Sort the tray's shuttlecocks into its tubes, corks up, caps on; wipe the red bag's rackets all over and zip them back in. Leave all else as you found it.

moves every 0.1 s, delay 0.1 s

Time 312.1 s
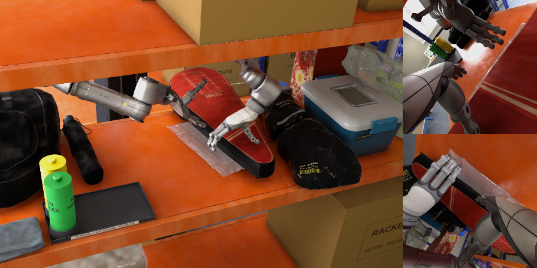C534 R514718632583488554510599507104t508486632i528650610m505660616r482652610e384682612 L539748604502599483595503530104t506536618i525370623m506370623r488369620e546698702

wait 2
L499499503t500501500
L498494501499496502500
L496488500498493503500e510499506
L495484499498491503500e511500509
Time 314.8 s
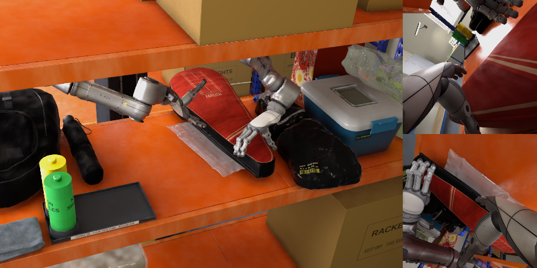C534 R514718632583488554510599507104t508486632i528650610m505660616r482652610e384682612 L558751600501595468582517554104t507529624i525370623m506370623r488369620e557706711

hold
hold
Lt500501499
Lt500502499
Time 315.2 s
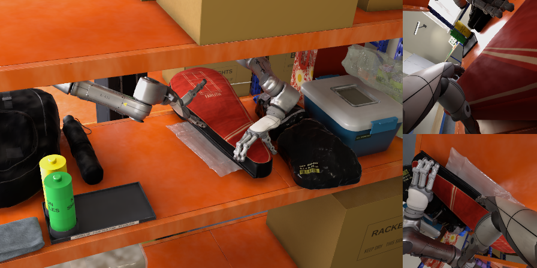C534 R514718632583488554510599507104t508486632i528650610m505660616r482652610e384682612 L559754600501595468582517554104t506529624i525370623m506370623r488369620e556708711

Lt500503498
Lt500503498
L498498503t500503498
Lt500503498
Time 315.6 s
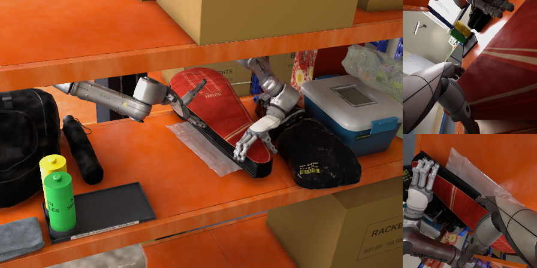C534 R514718632583488554510599507104t508486632i528650610m505660616r482652610e384682612 L559754600501595468582517554104t506533622i525370623m506370623r488369620e556708711

hold
Lt500498502
Lt500495503
Lt501494504i500503502m500503502r500503502
Lt501491504i500506505m500506505r500507505
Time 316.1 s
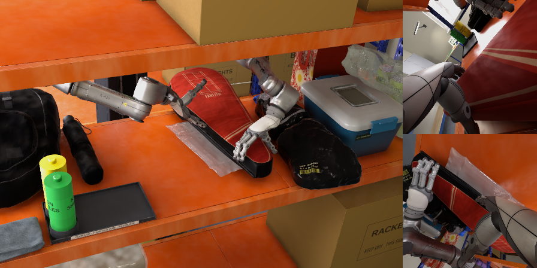C534 R514718632583488554510599507104t508486632i528650610m505660616r482652610e384682612 L558754600501595468582517554104t506531623i525370623m506370623r488369620e557708711

Lt501489504i500509507m500509507r500510507
Lt501489504i500511507m500510507r500511507
Lt500497503i500512507m500511507r500511507
Lt499509495i500502501m500511505r500511504
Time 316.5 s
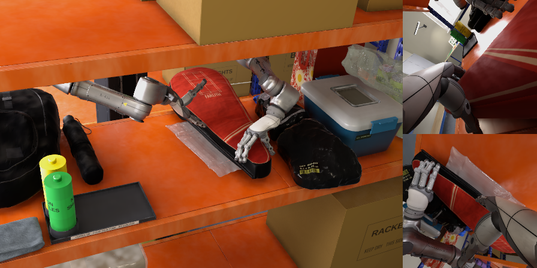C534 R514718632583488554510599507104t508486632i528650610m505660616r482652610e384682612 L559754600501595468582517554104t507521629i525378630m506380631r488381628e557708712

Lm500511503r500511502
Lm500511501r500511501
Lm500511500r500511501
Lm500511500r500513501
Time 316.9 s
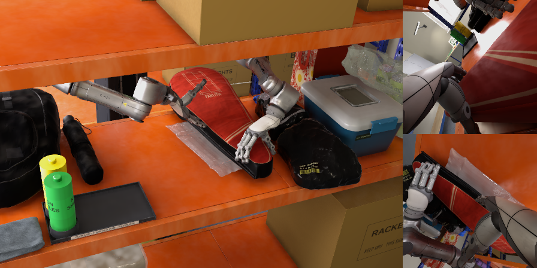C534 R514718632583488554510599507104t508486632i528650610m505660616r482652610e384682612 L558754600501595468583517554104t507527625i525379630m506394635r488392631e557708711

Lm500512500r500513500
Lm500512500r501500500
Lm500512500
Lm500508500
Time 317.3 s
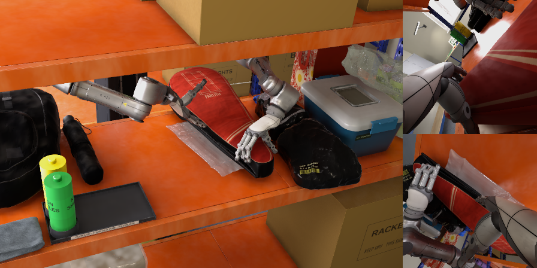C534 R514718632583488554510599507104t508486632i528650610m505660616r482652610e384682612 L558754600501595468583517554104t506534621i525379630m506404636r489398631e557708711

Lt499484508i499510503m500504499r500502500
Lt499468514i499521505m500509498r500505501
Lt499453515i499528506m500514497r500507501
Lt498458510i499523504m500518497r500507500
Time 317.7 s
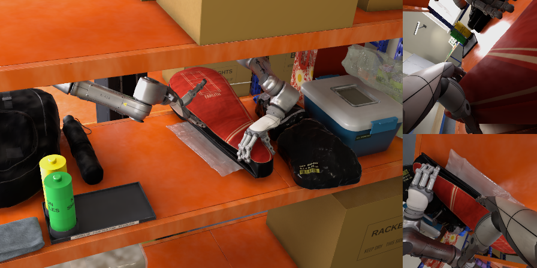C534 R514718632583488554510599507104t508486632i528650610m505660616r482652610e384682612 L559754600501595468583517554102t508518630i524394634m506405635r489398632e557708711

Lt501453501i499527501m500526496
Lt501457497i499523498m500524496r499506500
Lt500461497i500518497m500522496r499507500
Lt502462492i500518495m500528494r500507500
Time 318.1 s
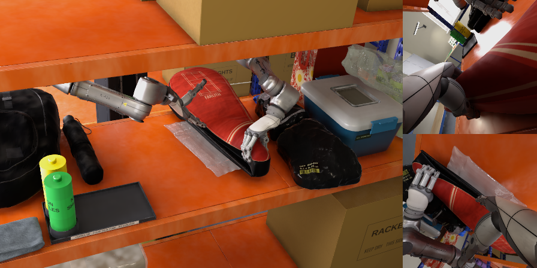C534 R514718632583488554510599507104t508486632i528650610m505660616r482652610e384682612 L558754600501595468583517553055t512488636i524418636m506416635r489405631e557708711

Lt502462492r500507500
Lt502462491i499516496r500507499
Lt502462490i499516495m498527492r499507499
Lt502462489i498518495m498529491r499507499
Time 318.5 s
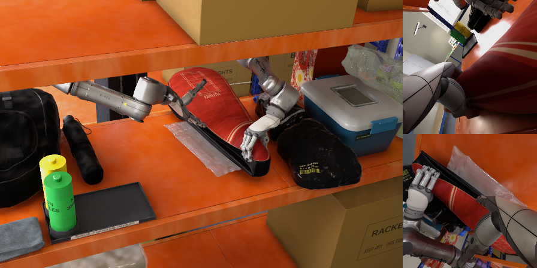C534 R514718632583488554510599507104t508486632i528650610m505660616r482652610e384682612 L558754600501595468583517554047t513484636i524421635m508420637r489411631e557708711

Lt504456484i498526492m498538490r500507500
Lt504458485r500506500
Lt504460486i499523493m499536489r500506499
L499502502t504461485i499521493m499535486r500506499
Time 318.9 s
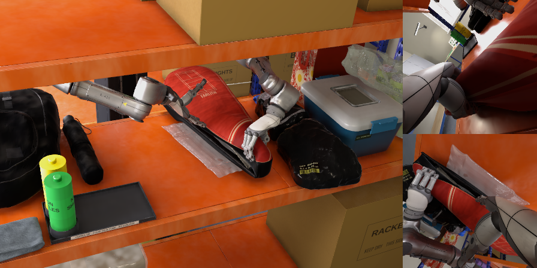C534 R514718632583488554510599507104t508486632i528650610m505660616r482652610e384682612 L558753601501595468583518553029t514475633i523432633m506428640r489418631e557708711

Lt504460485i499521493r500506499
L500503502t504461485i498519493
L500504502t504462485i498517494r500505500
Lt504462485m497527487
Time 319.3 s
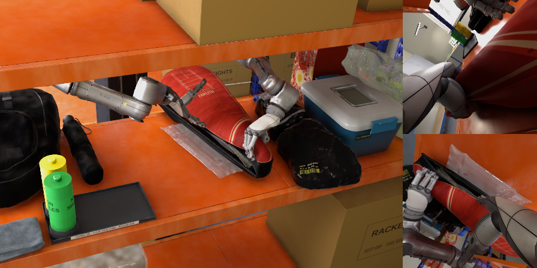C534 R514718632583488554510599507104t508486632i528650610m505660616r482652610e384682612 L558753600501595468583518554019t515473633i523439632m508436640r489422630e557708712

Lt504462485
L500505502t504465487i500514495m497525488r500505499
Lt503469490i500512496m497523489r500504499
Lt502474492i500509497m497521490
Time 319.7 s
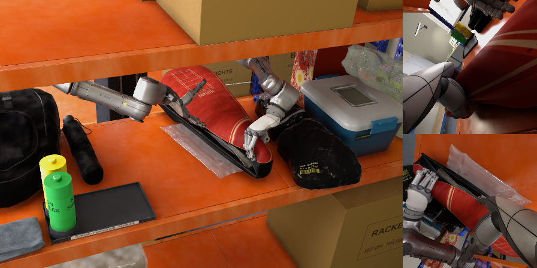C534 R514718632583488554510599507104t508486632i528650610m505660616r482652610e384682612 L558753600501594467583518554018t515473633i523441633m509437640r489424631e557708711

Lt502478495i499507498m497519491r499502500
Lt501482496i500505499m497518492
L500506503t501484497i500504499m497517493r500501500
Lt501484497i500504499
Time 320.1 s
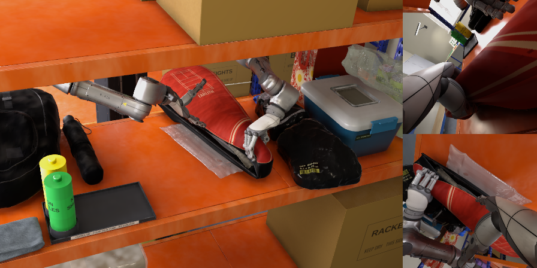C534 R514718632583488554510599507104t508486632i528650610m505660616r482652610e384682612 L558753600501595467582518554023t514477634i524439634m506437640r488424631e557708711

Lt502478495i499507497m500518492r500503499
Lt503470493i498511496m498519491
Lt504464490i498514494m497520490r500504499
L499503502t504460488i498516494m496521490r500504499
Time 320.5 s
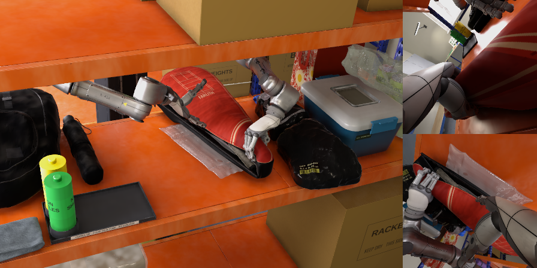C534 R514718632583488554510599507104t508486632i528650610m505660616r482652610e384682612 L559754601501595468583518554026t513481634i524438634m510438639r489424631e557708712

Lt505459487i498516493
Lt504460488i498515494
Lt504463489i498514494
Lt503466491i498512495m495520491
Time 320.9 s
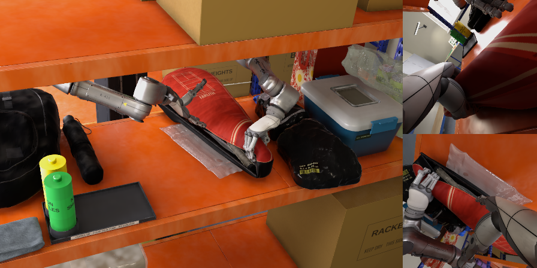C534 R514718632583488554510599507104t508486632i528650610m505660616r482652610e384682612 L559754600501595468583517554023t514478634i525439634m511439639r489425631e557708712

Lt503470492i498510496m495518491r500502500
Lt503473494i498509497m495517492
Lt502476495i499507498r500501500
Lt502476495m497516492
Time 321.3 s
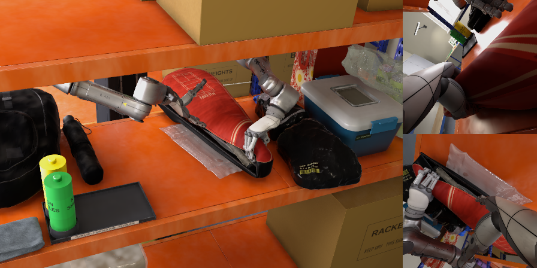C534 R514718632583488554510599507104t508486632i528650610m505660616r482652610e384682612 L558754600501595468583517554025t514480634i524438634m509439640r489424631e557708712

Lt502476495i500507497
Lt502476495m497516493
Lt503472493i499509496m497517492
Lt503467491i498512495m497519491r500503500
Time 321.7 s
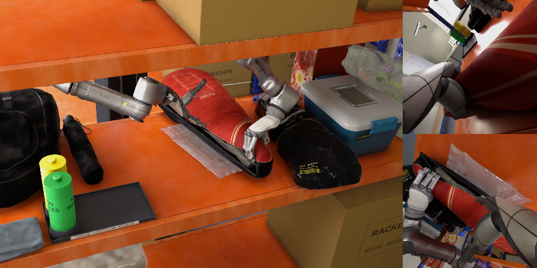C534 R514718632583488554510599507104t508486632i528650610m505660616r482652610e384682612 L558754600501595468583518553026t513480634i524438634m508439639r489424631e557708711

Lt504463489i498514494m498520490r500504499
Lt504460488i498516494m499521490
Lt505459487i498517493m500522489r500504499
Lt504460487i498516493
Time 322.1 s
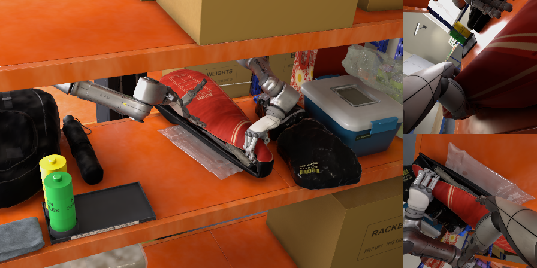C534 R514718632583488554510599507104t508486632i528650610m505660616r482652610e384682612 L559755601501595468583517553024t514480634i524439634m503440639r489427630e557708711

Lt504462488i499514494m502520490r500502500
L499501502t503467491i499512495m498519491
Lt503472493i499510496m498518491
Lt502475494i498509497m498517492
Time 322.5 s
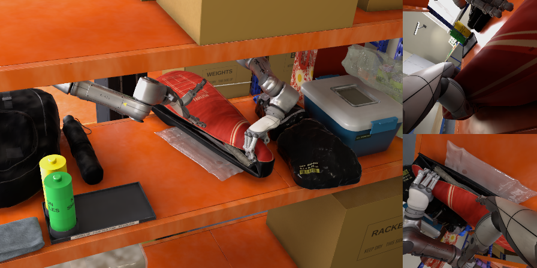C534 R514718632583488554510599507104t508486632i528650610m505660616r482652610e384682612 L558755600501595468583517554023t514478634i525438634m509439639r489428630e557708711

Lt502478496i498507498m495516493r500501500
Lt502480496i499506498m495515493
Lt502480497i500506498m497515493r500501500
Lt502478496
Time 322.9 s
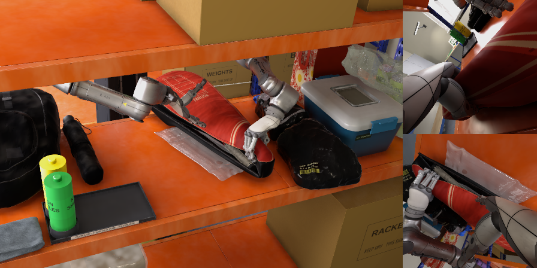C534 R514718632583488554510599507104t508486632i528650610m505660616r482652610e384682612 L558755600501595468583517554026t513480634i524437635m508439640r489427631e557708711

Lt503474495i499509497m498517492r500502500
Lt503471493i498510496
R501499500 Lt503469492i498511495m497518491r500503499
R508498492499500502500 Lt503469492
R516497482498500503500 Lt503467492i499512496m498519491
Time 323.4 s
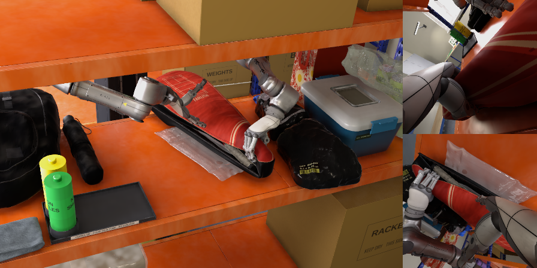C534 R514718631583488554510599507104t508486632i528650610m505660616r482652610e384682612 L558755600501595468583517554025t514480634i524438634m508439640r489428631e557708711

R523497475497500504500 Lt504464489i499514494m500520490r500503500
R526497472497500504500 Lt504462489i498515494
R526496471497500504500e532497494 Lt504465490i498513494m499519490
R526495471497501504500e534495496 Lt503466490i498512495r500503499
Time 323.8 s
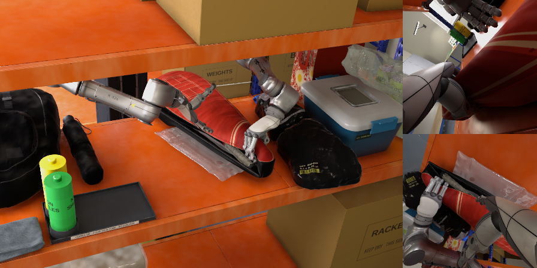C534 R523717621584494554505600504104t508486632i528650610m505660616r482652610e394681609 L558755600501595468583517554023t514479634i524439634m502441639r488430631e556708711

R526495471497501504500e535496497 Lt503468491i499511496m502517491e498497497
R525497472497501504500 Lt503471493i498510497m496517492
R523500479497501504500 Lt502474494i499509497m497516492r500502500
R520506488497501503500 Lt502475494i499508497r500501500
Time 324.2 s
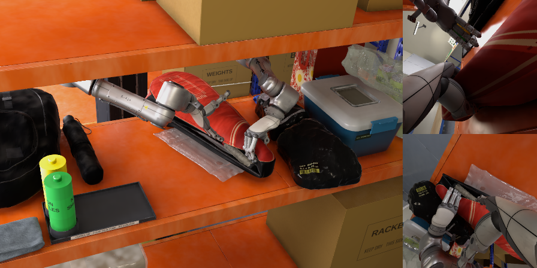C534 R533716608584500554499600501104t508486632i528650610m505660616r482652611e407680607 L558755600501595468583517554023t514478634i524438634m506440639r488430631e557707711

R515511497497501503500 Lt502477495m499516492
R511514504 Lt502478496i499507498m497515493r500502500
R509515508498501502500 Lt502478496
R508516508 Lt502475494i499508497m498516492
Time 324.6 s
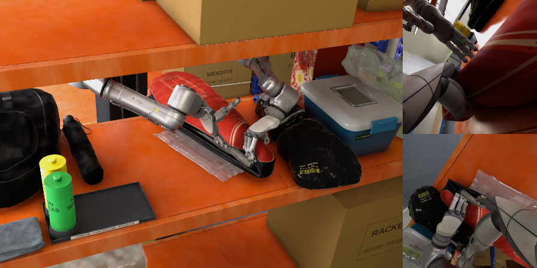C534 R540721604584506554495600497104t508486632i528650610m505660616r482652611e416681607 L558755600501595468583517554025t514480634i524438634m508439640r489429631e557707712

R507515509499500501500 Lt503473494i499509497m498517492r500503499
R506515508499500501500 Lt503471493i499510496r500504499
R505513507 Lt504466491i498513495m499519491
R505512506 Lt504465491r500504499
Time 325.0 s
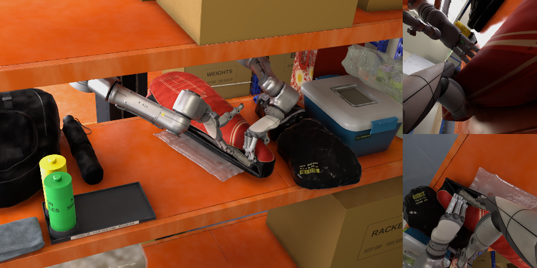C534 R543728607584508554493600496104t508486632i528650610m505660616r482652611e419683607 L558755600501595468583517554025t514480634i524438634m506439639r489429631e557707711

R504511505 Lt504465491r500504499
R504511505501500500500 Lt503467491
R503512505501500499500m500501499 Lt503469492i499511496m496518491
R503512505501500498500m500503498 Lt503472493i499510496m496517491
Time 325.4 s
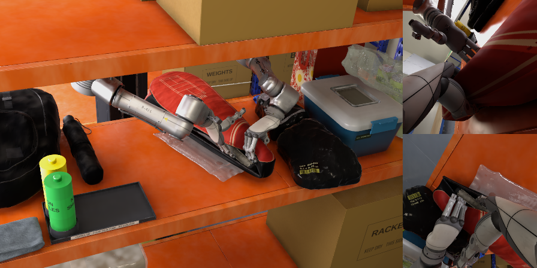C534 R545733609584508554493600496104t508486632i528650610m505658617r482652611e421687607 L558755600501595468583517554024t514479634i524438634m509439640r489430631e557707711

R500510503504500494500m500504497 Lt502474494i499509497m498517492
R498508501507500490500m500505495e493529501 Lt502475494i499508497m501516492r500503499
R496508501508500488500m501504496 Lt503474494i499509497
R497507501507500488500m501503497 Lt503473494
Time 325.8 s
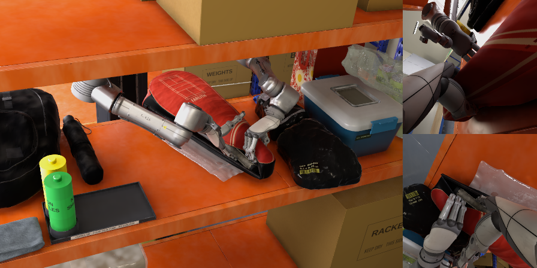C534 R545736610584499554500600501104t508486632i528650610m504661616r482652611e420693607 L559755601501595469583517554025t513480634i524438634m507439640r489430632e557707711

R498506502505501492500m501500498 Lt503470494m499517492
R500504502503501495500m502503496 Lt503468492i499510496m499518491r500505498
Rm502504494 Lt503467492i499511496
Rm502502496 Lt503467492
